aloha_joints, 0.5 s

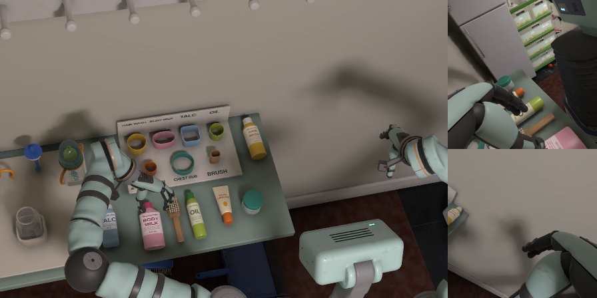R joints 144 73 -77 110 -118 115 -149, 464 -134 361, 0 0 -100, 100 0 0, 81, tips 13 -10 103, 18 89 104, 3 90 105. L joints 104 105 -96 95 -65 104 79, 413 393 126, -34 -7 -94, -20 98 0, 44, tips 13 -16 106, 17 -69 107, 4 -75 105. Torso joints 137. Base. Camera -267 387 1682, 48 -10 -87, 0 -99 11
[1.818, 1.838, -1.671, 1.652, -1.134, 1.810, 1.384, 0.54, 0.013, -0.016, 0.106, 0.017, -0.069, 0.107, 0.004, -0.075, 0.105, 2.505, 1.269, -1.338, 1.916, -2.058, 2.005, -2.595, 1.00, 0.013, -0.010, 0.103, 0.018, 0.089, 0.104, 0.003, 0.090, 0.105, 0.137, 0.000, 0.000, 0.000]

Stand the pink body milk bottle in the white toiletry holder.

[1.683, 1.797, -1.720, 1.661, -1.051, 1.617, 1.339, 0.81, 0.012, -0.001, 0.105, 0.018, -0.078, 0.106, 0.004, -0.079, 0.105, 2.505, 1.270, -1.338, 1.917, -2.058, 2.005, -2.594, 1.00, 0.013, -0.010, 0.103, 0.018, 0.089, 0.104, 0.003, 0.090, 0.105, 0.138, 0.000, 0.000, 0.000]
